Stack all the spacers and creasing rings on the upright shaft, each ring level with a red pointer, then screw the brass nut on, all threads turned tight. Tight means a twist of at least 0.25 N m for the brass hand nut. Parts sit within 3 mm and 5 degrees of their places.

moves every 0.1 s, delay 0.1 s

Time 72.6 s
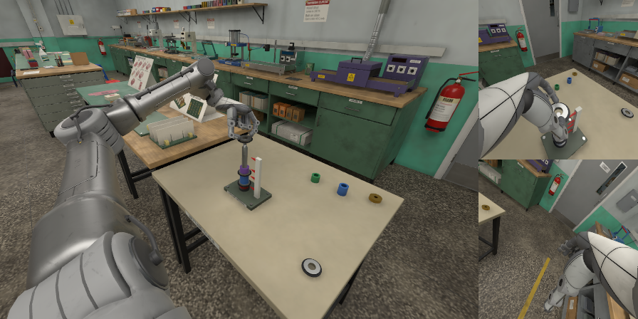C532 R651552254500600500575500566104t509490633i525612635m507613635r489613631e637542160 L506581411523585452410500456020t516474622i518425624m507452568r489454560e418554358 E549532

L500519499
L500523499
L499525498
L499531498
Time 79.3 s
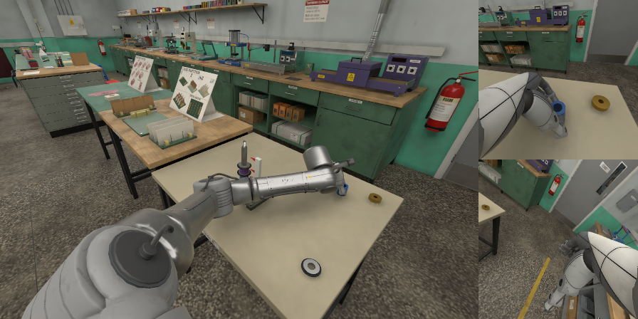C532 R650552253500600500575500566104t509490633i525612635m507613635r489613631e637542160 L600632407550585483467500405015t516471622i518427623m507453578r489456570e482601361 E549532

L499496499t501488497i502513495m500500497r500500497
L499492499t501488497m500500497r500500497
L498484500500503500500t501488497i502513496m500500497r500500497
L496476500500506500500t501488497m500500497r500499497
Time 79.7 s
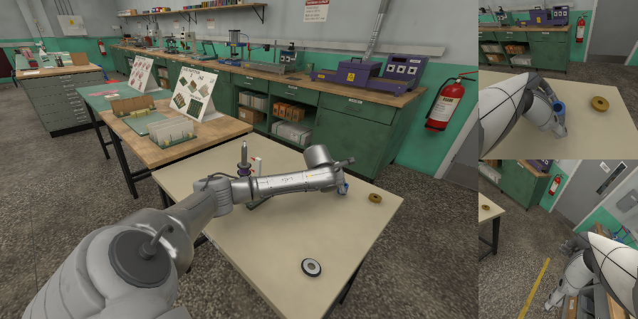C532 R650552253500600500575500566104t509490633i525612635m507613635r489613631e637542160 L600631407550585482467500406015t516471622i518428623m507453574r489456566e482601361 E549532

L489466500500507500500t501488497m500500497r500499497
L479461501500508500500t501488497m500500497r500499497
L469461501500509500500t501487497m500500497r500499497
L462464502500510500500t501487497m500499498
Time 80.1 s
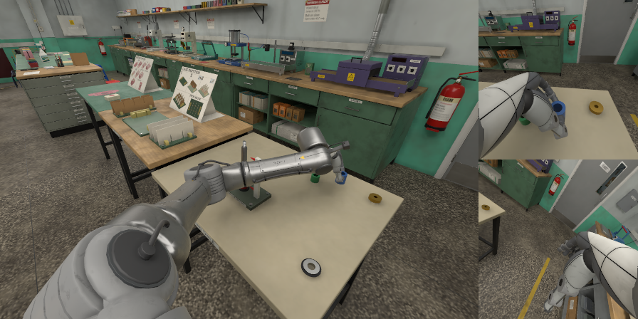C532 R650552253500600500575500566104t509490633i525612635m507613635r489613631e637542160 L594617408548585478457501410015t516471622i518428624m507453570r489455562e477593365 E549532

L458467502499510500500t501487497m500499498r500499499e462472509
L456468502499510500500t501487496r500499499
L455469501499509500500t501488496
L455470501499509500500t501488496
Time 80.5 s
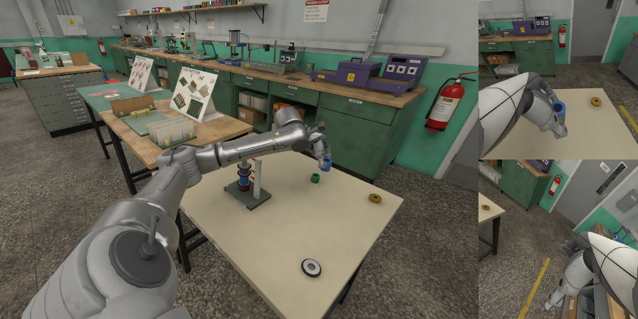C532 R650553253500600500575500566104t509490633i525612635m507613635r489613631e637542160 L576603408545585471445501416015t516471622i518428624m507452568r489454560e460583369 E549532

L456470502499510500500t500488497
L456470502500510501500t500488497
L456470501500510501500t500488497
L455470501499509500500t500488497
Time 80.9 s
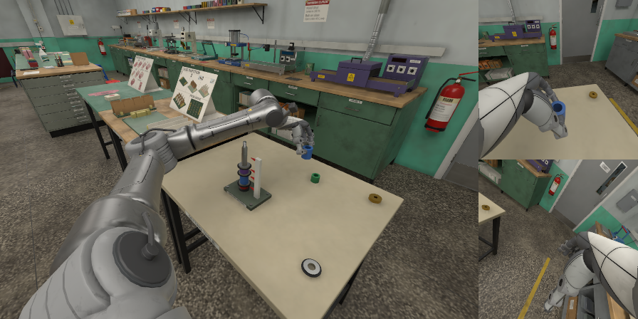C532 R651553253500600500575500566104t509490633i525612635m507613635r489613631e637543160 L555590409539585465433501426015t516471622i518428624m507452568r489454560e441569368 E549532

L455470502499509500500t500488497
L454472502499510501500t500488497
L453476501499510501500t500488497
L450480501500509500500t500488497
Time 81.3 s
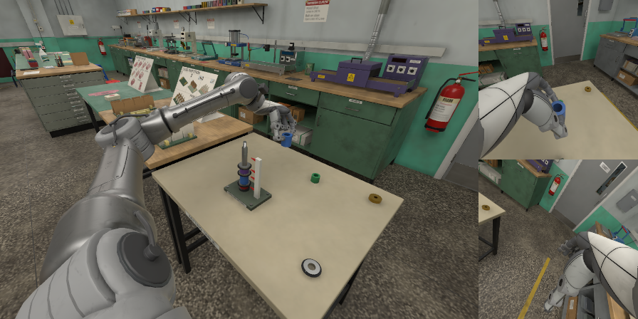C532 R651553254500600500575500566104t509490633i525612635m507613635r489613631e637543160 L536578410534585460424500435015t516471622i518428624m507452568r489454560e429560364 E549532

L449486501500509500500t500488497
L449492502499510501500t500487497
L454497502499510501500t500487497
L461501501499510500500t500487497
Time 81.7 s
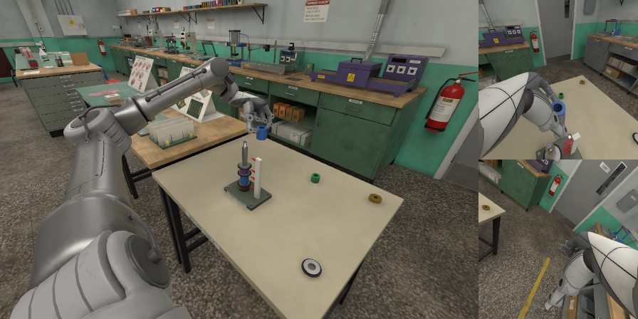C532 R651552254500600500575500566104t509490633i525612635m507613635r489613631e637543160 L518575410530585456417501445015t516471622i518428624m507452568r489454560e421555360 E549532

L471502500499509500500t500487496
L480502500499509501500t500487496
L490501499500506501500t500487496
Lt500488497
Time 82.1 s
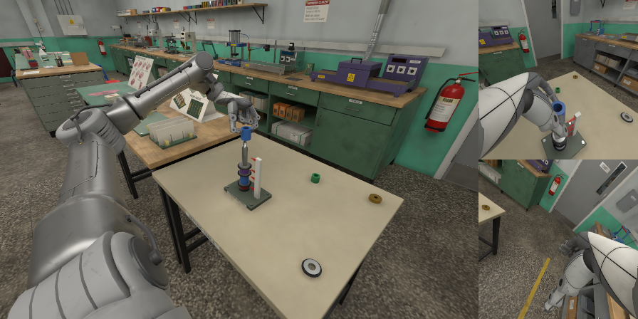C532 R651552254500600500575500566104t509490633i525612635m507613635r489613631e637543160 L507576411524585453410501456015t516471622i518428624m507452568r489454560e419555358 E549532

Lt500488497
Lt500488497
Lt500488497
L499499499t500488497
L499500499t500488497
L499502498t500488497
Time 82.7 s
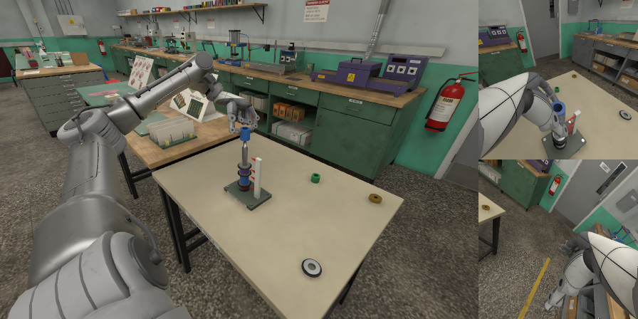C532 R651552254500600500575500566104t509490633i525612635m507613635r489613631e637543160 L507576411523585452410500456015t516471622i518428624m507452568r489454560e419555359 E549532

L499505497500500501500t500488497
L499509498t500488497
L499513499t500487497
L500517499t500487497
